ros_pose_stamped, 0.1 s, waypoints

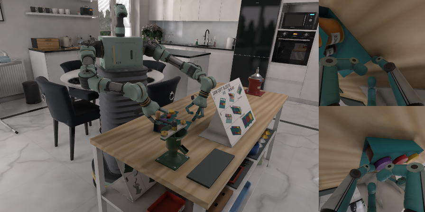R 579 57 70, -2 59 -81, -41 73 55, 10, tips 0 0 146, 16 10 108, -17 10 108. L 530 307 24, 0 -37 -93, -47 82 -33, 14, tips 0 8 150, 16 -10 108, -16 -10 109. Base. Camera 1528 -417 566, -84 41 -36, 43 90 3
right_pose: {position: {x: 0.5792, y: 0.0566, z: 0.0697}, orientation: {x: -0.201, y: 0.929, z: 0.305, w: 0.054}}
right_gripper: {position: 0.0095}
right_thumb: {thumb_x: 0.0000, thumb_y: 0.0000, thumb_z: 0.1459}
right_index: {index_x: 0.0163, index_y: 0.0097, index_z: 0.1080}
right_middle: {middle_x: -0.0167, middle_y: 0.0096, middle_z: 0.1085}
left_pose: {position: {x: 0.5298, y: 0.3065, z: 0.0244}, orientation: {x: 0.237, y: -0.953, z: 0.185, w: 0.046}}
left_gripper: {position: 0.0145}
left_thumb: {thumb_x: 0.0000, thumb_y: 0.0077, thumb_z: 0.1501}
left_index: {index_x: 0.0163, index_y: -0.0098, index_z: 0.1081}
left_middle: {middle_x: -0.0165, middle_y: -0.0095, middle_z: 0.1085}
base: {forward: 0.0000, left: 0.0000, turn_left: 0.000}

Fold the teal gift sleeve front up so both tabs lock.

right_pose: {position: {x: 0.5792, y: 0.0568, z: 0.0648}, orientation: {x: -0.194, y: 0.931, z: 0.303, w: 0.051}}
right_gripper: {position: 0.0175}
right_thumb: {thumb_x: 0.0000, thumb_y: -0.0101, thumb_z: 0.1506}
right_index: {index_x: 0.0161, index_y: 0.0099, index_z: 0.1084}
right_middle: {middle_x: -0.0165, middle_y: 0.0098, middle_z: 0.1085}
left_pose: {position: {x: 0.5210, y: 0.3146, z: 0.0251}, orientation: {x: 0.168, y: -0.958, z: 0.221, w: 0.069}}
left_gripper: {position: 0.0096}
left_thumb: {thumb_x: 0.0000, thumb_y: -0.0003, thumb_z: 0.1471}
left_index: {index_x: 0.0157, index_y: -0.0090, index_z: 0.1084}
left_middle: {middle_x: -0.0159, middle_y: -0.0098, middle_z: 0.1089}
base: {forward: 0.0000, left: 0.0001, turn_left: 0.000}
